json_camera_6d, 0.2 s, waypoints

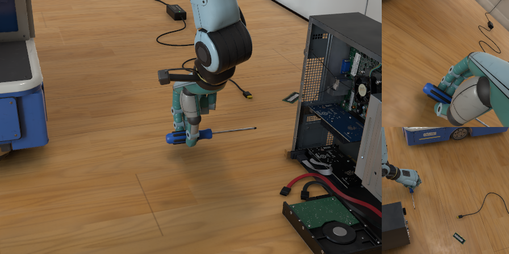R -5 15 1085, -2 88 47, -30 -46 84, 21, tips 18 37 147, 28 76 149, 7 76 148, -12 51 67, -26 50 61. Camera 573, 3 -88 -47
{"arm": {"position": [-0.005, 0.015, 1.085], "rotation": [-0.954, 0.124, -0.273, -0.299, -0.455, 0.838], "gripper": 0.021, "thumb": [0.018, 0.037, 0.147], "index": [0.028, 0.076, 0.149], "middle": [0.007, 0.076, 0.148], "ring": [-0.012, 0.051, 0.067], "little": [-0.026, 0.050, 0.061]}}

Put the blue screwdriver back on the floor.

{"arm": {"position": [-0.006, 0.002, 1.078], "rotation": [-0.954, 0.121, -0.275, -0.299, -0.457, 0.837], "gripper": 0.006, "thumb": [0.020, 0.059, 0.140], "index": [0.027, 0.065, 0.146], "middle": [0.007, 0.066, 0.144], "ring": [-0.013, 0.051, 0.067], "little": [-0.026, 0.049, 0.061]}}
